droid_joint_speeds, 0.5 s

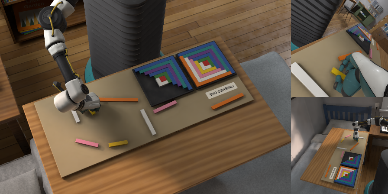R joints -9 74 67 115 -83 -108, 265 -580 15, 0 0 -100, 21 98 0, 5, tips 18 32 106, 18 60 108, 7 45 62, -10 42 56, -22 41 51. Torso joints 347. Base. Camera 936 -1134 1563, -29 42 -86, 78 63 4

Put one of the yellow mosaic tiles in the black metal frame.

[-0.13, 0.17, 0.12, 0.21, 0.12, 0.10, 1.00, 0.000, 0.000, 0.000, 0.000, 0.000, 0.000, 0.000, 0.000, 0.000, 0.001, 0.003, -0.001, -0.001, 0.002, -0.002, 0.000, 0.000, 0.000, 0.000]
